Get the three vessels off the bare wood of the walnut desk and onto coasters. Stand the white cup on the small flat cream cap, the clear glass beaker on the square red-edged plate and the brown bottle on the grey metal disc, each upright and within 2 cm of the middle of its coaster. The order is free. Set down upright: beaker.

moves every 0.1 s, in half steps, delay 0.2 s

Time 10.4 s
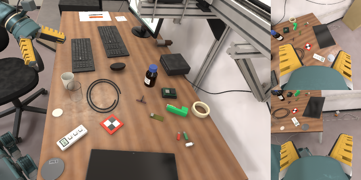C547 R386608256574563524532498405087e295513247 L445579358574562473460508409087e333515379

hold
L497506505
L494514517
L485528533501498504500
L478544552502494509500
L473558565501492513500
L468564574502490517500
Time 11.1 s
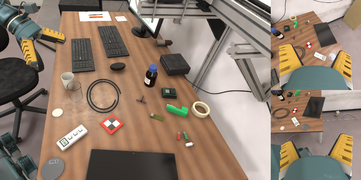C547 R386608256574563524532498405087e296513247 L442585364572564475461507408087e332516381

L467570578501488519500
L467570578503488519500
L468570574504490518500
L471568571504488518500
L476570566502488517500
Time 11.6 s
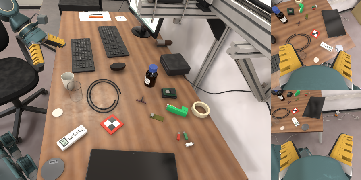C547 R386608256574563524532498405087e296513247 L434603384564575482469503405087e335517385

L481572557502490517500
L485572548502490515500
L488574545504490516500
L492572537504492516500
L496572532503492513500
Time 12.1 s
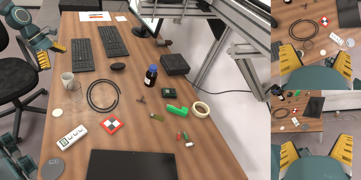C547 R386608256574563524532498405087e296513247 L429620398555583488478501403087e345518390

L498570524501492513500
L501566519501492513500
L505562514503492511500
L506562508503492511500
L507564504501494511500
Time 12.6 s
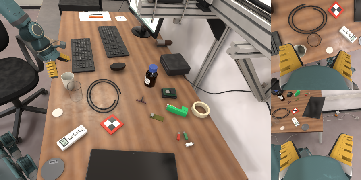C547 R386608256574563524532498405087e295513247 L429641405545589493485500401087e363525401

L510558503502494509500
L508548500
L507534498
L502518499
L500506500
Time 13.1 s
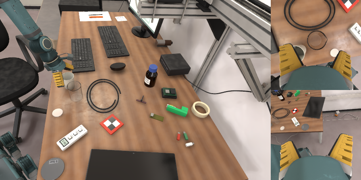C547 R386608256574563524532498405087e295513247 L431655406540592496489500401087e374534409

hold
hold
L507510498
L513522497
L519540497
L526552496e541546525
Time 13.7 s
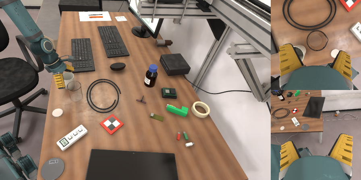C547 R386608256574563524532498405087e296513247 L432656405540592496489500401087e375536410

L524548496e540544521
L519538497500500500474e529534516
L511528499e517528513
L509520498e512522509
L504512499e505512505
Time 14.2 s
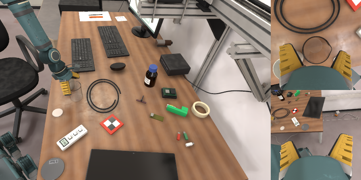C547 R386608256574563524532498405087e296513247 L438668404539592495489500401087e384547416

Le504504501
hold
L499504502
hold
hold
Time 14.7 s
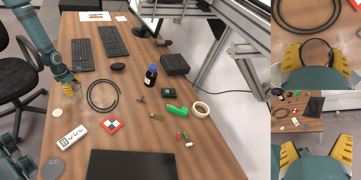C547 R386608256574563524532498405087e296513247 L439670404540592495489499401066e385549417

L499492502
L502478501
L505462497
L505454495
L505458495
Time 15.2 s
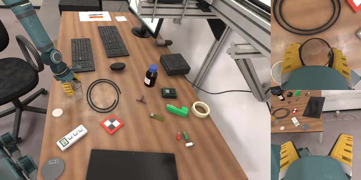C547 R386608256574563524532498405087e296513247 L439666404540592496489500401069e384545414

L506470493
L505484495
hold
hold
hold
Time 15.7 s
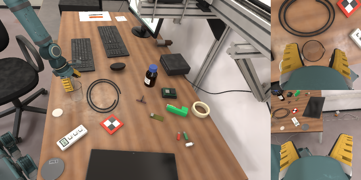C547 R386608256574563524532498405087e296513247 L440659403539592496489500401075e384538408

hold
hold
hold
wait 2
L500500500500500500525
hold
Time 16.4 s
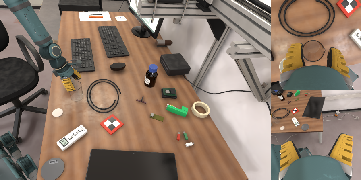C547 R386608256574563524532498405087e296513247 L440659403540592496489500401062e384538408

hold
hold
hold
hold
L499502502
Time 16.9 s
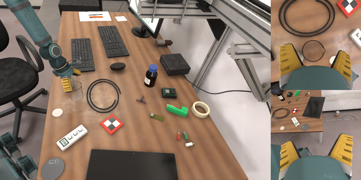C547 R386608256574563524532498405087e296513247 L440659403540592496489500401087e384538408

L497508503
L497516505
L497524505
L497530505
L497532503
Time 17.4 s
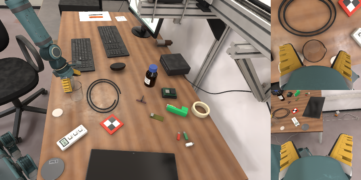C547 R386608256574563524532498405087e296513247 L440662404539592496489500401087e384541411

L499530502500500500474
L500526500
L498522499
L498512501
hold
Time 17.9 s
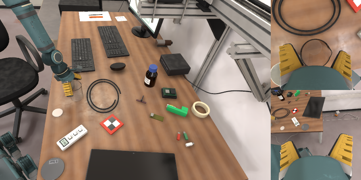C547 R386608256574563524532498405087e296513247 L439669405539592495489500401087e385547416

hold
hold
hold
hold
L502488499
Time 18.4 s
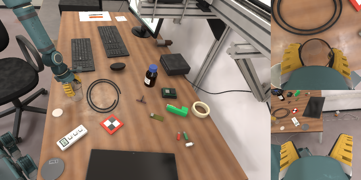C547 R386608256574563524532498405087e296513247 L439670405539592495489500401067e385549417

L502474499
L503462497
L503456495
L505460495
L507468496
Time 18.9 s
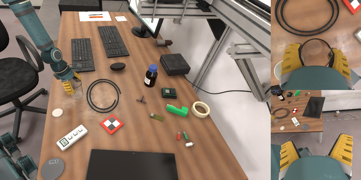C547 R386608256574563524532498405087e296513247 L440663404539592495489500401067e384542412

L505482495
L502494499
hold
hold
L510496492
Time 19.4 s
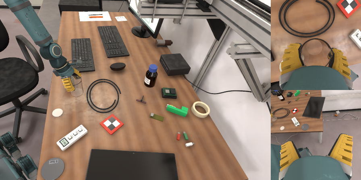C547 R386608256574563524532498405087e296513247 L441659403539592495489500401067e384538408

L521492483
L531492477
L534496472500498500500
L537498470500496500500
L542498467502494501500
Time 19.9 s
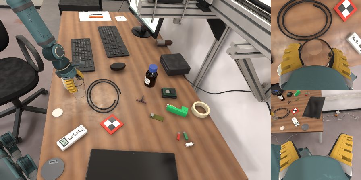C547 R386608256574563524532498405087e295513247 L447658399540592495489500401067e389537404

L549498463502494501500
L554500458500494500500
L560500452500492500500e532522496
L575500441500490500500e536534503
L584500433500488500500e540548513
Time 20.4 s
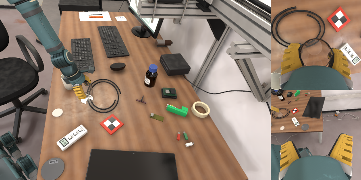C547 R386608256574563524532498405087e295513247 L458658390540592498494500400067e397539400

L587498430500488500500e542562521
L588498432498488499500e543574526
L577500442498490499500e540576521
L568504447501492498500e540576513
L552514460501492498500e535570507
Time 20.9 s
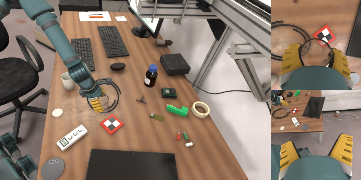C547 R386608256574563524532498405087e296513247 L482658371539592502505500400067e410557405

L539524471501494498500e530562504
L523532481500496500500
L513536489500496500500
L505532495
L501526498500498500513
